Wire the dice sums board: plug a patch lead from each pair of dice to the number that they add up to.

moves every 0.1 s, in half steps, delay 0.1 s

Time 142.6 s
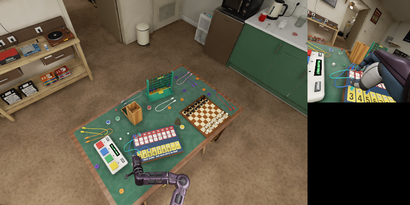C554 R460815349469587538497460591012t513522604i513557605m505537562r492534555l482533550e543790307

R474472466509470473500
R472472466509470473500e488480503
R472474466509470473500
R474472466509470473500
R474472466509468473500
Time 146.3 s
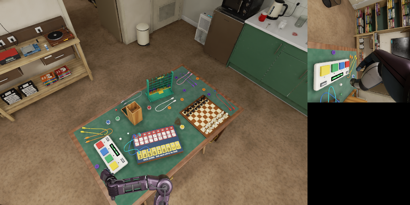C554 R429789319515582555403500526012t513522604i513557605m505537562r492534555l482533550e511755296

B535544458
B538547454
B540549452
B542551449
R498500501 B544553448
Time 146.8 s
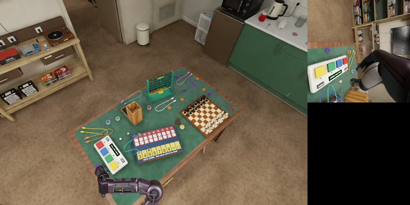C554 R420789325523582552409500541012t513522604i513557605m505537562r492534555l482533550e498755289

B546556445
B547557443
B549559441
B550560441
B550560441
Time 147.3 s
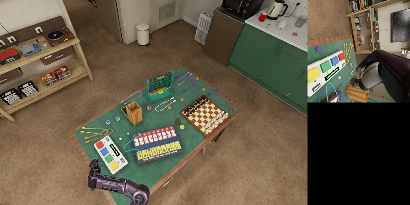C554 R411789334533582547418500558012t513522604i513557605m505537562r492534555l482533550e480755283

B551561440
B551561438
B550560440
B550560440
B551561440
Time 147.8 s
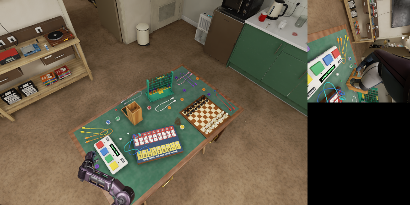C554 R403789345542582538433500574012t513522604i513557605m505537562r492534555l482533550e460755281

B550560440
B548558443
B547556444
B546556445
B544554447
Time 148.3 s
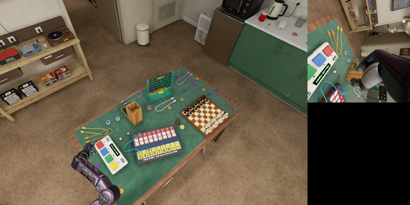C554 R398789358549582529449500586012t513522604i513557605m505537562r492534555l482533550e440756284

B542552449
B540549452
B537546455
B534542458
B532540461
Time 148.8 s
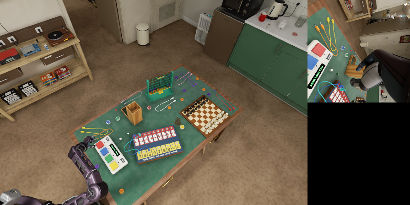C554 R395789370554582520465500594012t513522604i513557605m505537562r492534555l482533550e424756289

B529536464
B527533468
B523529472
B520526475
B517522478
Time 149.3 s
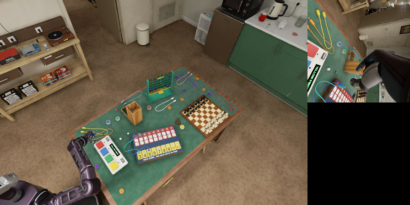C554 R395789378555582513477500597012t513522604i513557605m505537562r492534555l482533550e413756294

B514518483
B510513488
B507509492
B503505495
B501503497
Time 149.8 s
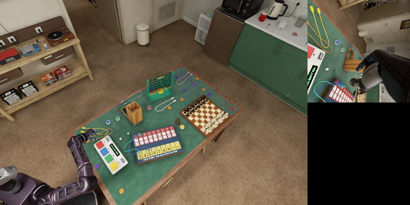C554 R395789382556582510483500599012t513522604i513557605m505537562r492534555l482533550e409756297

B501506496
B502512493
B503519489
B504525486
B506531482
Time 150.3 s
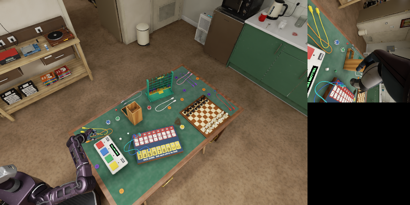C554 R394789382556582508485500599012t513522604i513557605m505537562r492534555l482533550e405755297

B507537478
B508542475
B509548472
B511552469
B512556466
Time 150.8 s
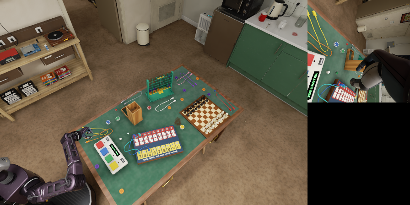C554 R383789386557582503494500600012t513522604i513557605m505537562r492534555l482533550e385755301

B512561463
B512564462
B514568460
B515572458
B515573456
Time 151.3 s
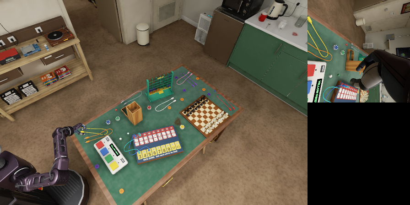C554 R372789392557582497506500600012t513522604i513557605m505537562r492534555l482533550e365755307

B516575455
B516576455
B516576455
B516575455
B516576454
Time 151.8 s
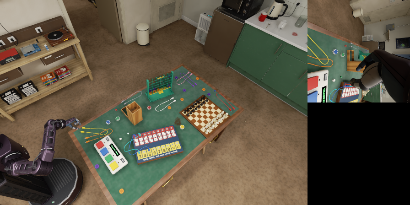C554 R357789403556582487522500598012t513522604i513557605m505537562r492534555l482533550e337755320

B516575455
B516574456
B515571458
B514570458
B513566460
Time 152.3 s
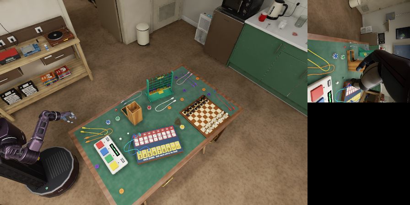C554 R344789416553582479537500593012t513522604i513557605m505537562r492534555l482533550e312755337

B513563463
B512559465
B511555467
B509550470
B509545473
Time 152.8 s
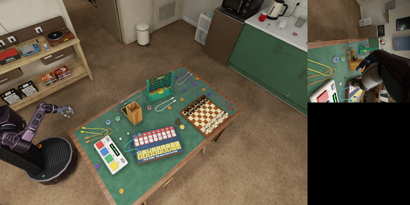C554 R336789428550582472549500587012t513522604i513557605m505537562r492534555l482533550e292756354

B508540476
B507534480
B505529483
B504522487
B502516491
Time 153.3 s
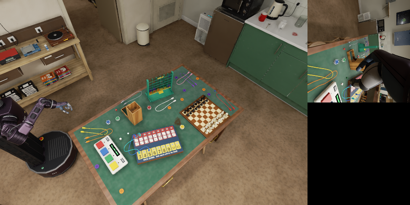C554 R331789436547582468556500583012t513522604i513557605m505537562r492534555l482533550e282756366

B501510495
B501505497
B502503496
B503507492
B505513486
